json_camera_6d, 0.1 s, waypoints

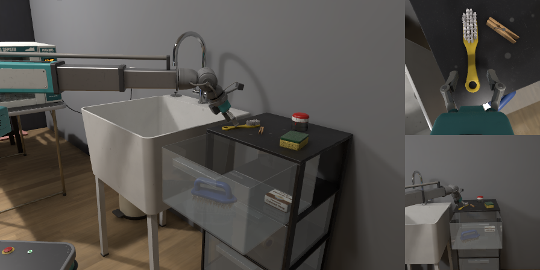R 111 -49 1136, 49 72 48, 38 31 -87, 52. Camera 1231, 3 -94 -33
{"arm": {"position": [0.111, -0.049, 1.136], "rotation": [0.780, -0.613, 0.123, 0.384, 0.314, -0.868], "gripper": 0.052}}

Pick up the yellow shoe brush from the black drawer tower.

{"arm": {"position": [0.111, -0.042, 1.139], "rotation": [0.815, -0.558, 0.158, 0.384, 0.315, -0.868], "gripper": 0.052}}
